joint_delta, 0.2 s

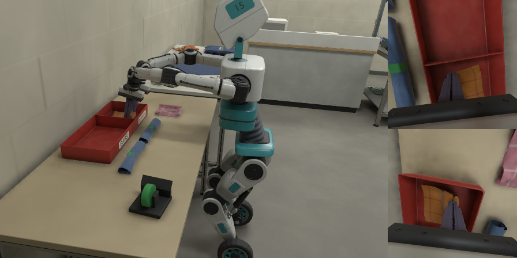R joints 95 8 -104 53 99 -69 -47, 642 -42 53, 21 12 -97, -98 -1 -21, 2. L joints 98 5 -111 51 97 -74 -43, 641 78 53, 21 7 -98, 98 1 21, 2. Torso joints 294. Base. Camera 41 1673 770, 13 -90 -42, -99 -16 5

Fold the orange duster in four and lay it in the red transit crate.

R487502504503508490499498 L487498503499506487497498 B500500500
